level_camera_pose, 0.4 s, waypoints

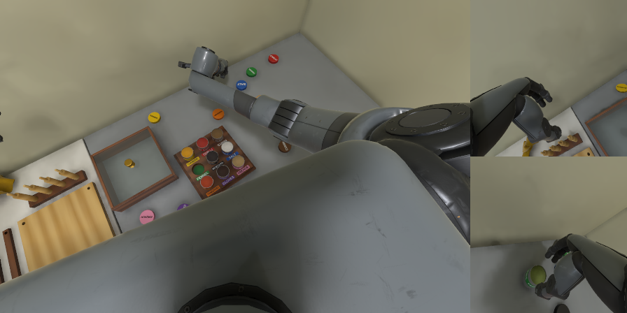R -77 660 597, 1 100 -1, 30 1 95, 56, tips 17 10 124, 27 83 125, 6 83 125, -13 40 67. L -533 380 222, 1 100 1, 56 1 -83, 53, tips 17 -12 124, 27 -81 125, 6 -81 125, -13 -41 66. Base. Head -23 69. Camera 749, 0 93 36, 100 0 0
R481665399501600499530501595056t500500500i500500500m500500500r500500500 L367595305501600501556501417053t500500500i500500500m500500500r500500500 B500500500 E500500

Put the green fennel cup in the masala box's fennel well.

R481673399501600499530500596050t500504500i500496500m500496500 Lm500501500 B500500499
